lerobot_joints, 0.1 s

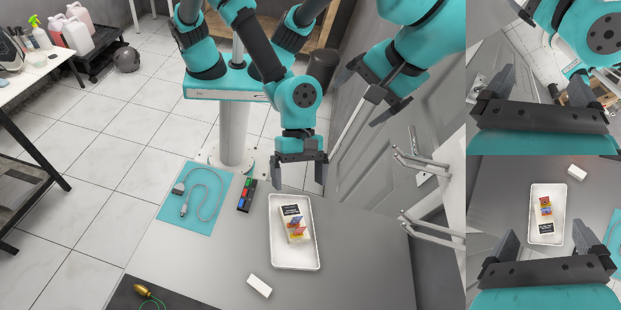R joints -31 51 93 -84 29 88, 746 132 137, 66 10 -75, 16 -99 1, 94. L joints -12 36 61 -6 97 -36, 660 225 307, -22 -19 -96, -73 -61 29, 94. Camera 1057 -35 615, -62 3 -78, -1 100 4
{"right_j1.pos": -31.1, "right_j2.pos": 51.1, "right_j3.pos": 92.5, "right_j4.pos": -84.1, "right_j5.pos": 28.7, "right_j6.pos": 88.4, "right_grip.pos": 100, "left_j1.pos": -12.2, "left_j2.pos": 36.2, "left_j3.pos": 61.1, "left_j4.pos": -5.9, "left_j5.pos": 97.3, "left_j6.pos": -35.7, "left_grip.pos": 100}

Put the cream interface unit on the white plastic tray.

{"done": true}
